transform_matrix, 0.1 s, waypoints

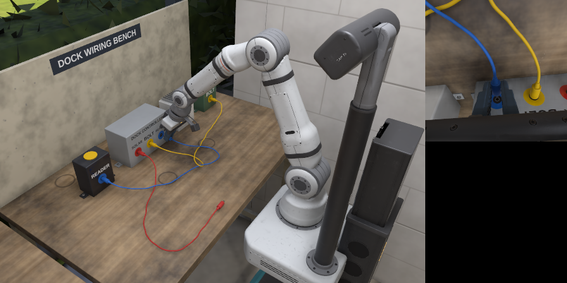R 612 24 939, 41 1 -91, -3 100 0, 14. Camera -219 873 1761, 48 -65 -58, -81 -59 -1
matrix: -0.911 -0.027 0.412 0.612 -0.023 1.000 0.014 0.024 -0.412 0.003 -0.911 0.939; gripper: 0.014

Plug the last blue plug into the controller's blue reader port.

matrix: -0.909 -0.023 0.415 0.626 -0.021 1.000 0.010 0.024 -0.415 0.000 -0.910 0.939; gripper: 0.000
